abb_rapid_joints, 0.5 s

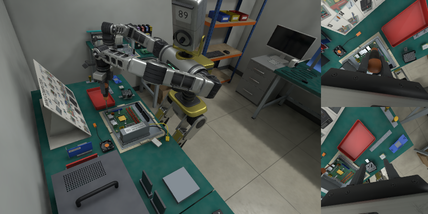R joints 97 77 -76 120 -78 107 74, 341 -330 220, 0 0 -100, -50 -87 0, 52. L joints 109 -10 -103 61 114 -86 20, 451 -107 193, 0 1 -100, -74 -67 -1, 28. Torso joints 371. Base. Camera 677 675 777, -47 -60 -64, -84 52 13
T_ROB_R: MoveAbsJ [96.6,77.4,-75.6,120.0,-77.9,107.4,74.4], vmax, fine, tool0;
T_ROB_R: g_MoveTo 52.1;
T_ROB_L: MoveAbsJ [109.1,-10.0,-102.8,60.8,114.2,-86.1,20.2], vmax, fine, tool0;
T_ROB_L: g_MoveTo 28.5;
Set_torso [370.6];
Set_base [0.0,0.0,0.0];

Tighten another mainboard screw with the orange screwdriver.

T_ROB_R: MoveAbsJ [96.6,77.3,-75.6,119.9,-78.0,107.4,74.4], vmax, fine, tool0;
T_ROB_L: MoveAbsJ [107.8,-9.6,-102.6,61.5,112.8,-85.5,17.7], vmax, fine, tool0;
T_ROB_L: g_MoveTo 18.6;
Set_base [0.0,0.1,0.0];
